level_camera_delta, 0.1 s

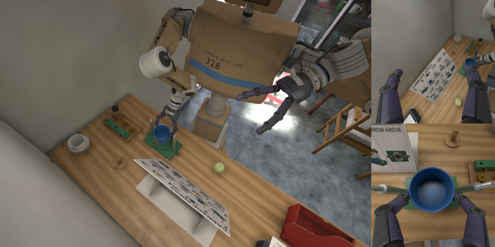R -46 783 519, -31 87 -39, -78 0 63, 81, tips 0 -52 146, 0 45 147. L 204 343 301, -78 58 -22, -8 26 96, 126, tips 0 75 146, 0 -74 147. Base. Camera 902, 7 81 59, 100 -9 0

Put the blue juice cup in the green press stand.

R500505500500500501485t500512500i500482498 L500500500 B500500500
